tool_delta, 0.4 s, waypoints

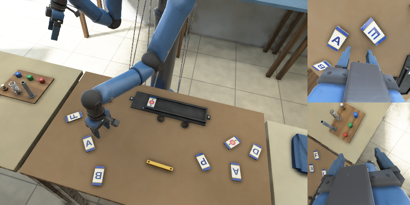R -469 628 890, -39 88 -27, -43 8 90, 94. L -184 803 442, 1 100 1, 60 -1 80, 50. Base. Camera 843, 5 80 60, 100 -6 0

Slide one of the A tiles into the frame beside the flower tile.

R500500500 L517429500501500556500 B500500500
